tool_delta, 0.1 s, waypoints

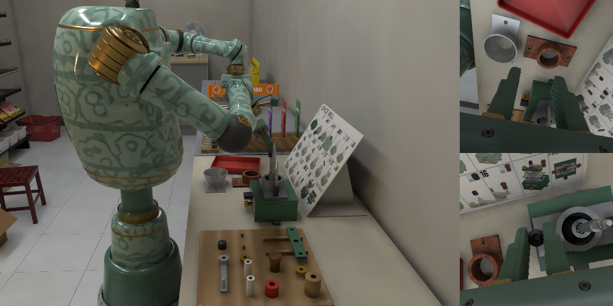R 133 417 1194, 50 86 2, 4 0 -100, 16. L 25 350 1459, 1 96 -27, 100 0 6, 36. Base. Camera 1431, 0 34 94, 100 0 0

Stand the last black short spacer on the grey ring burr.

R481500532500500500484 L500501500
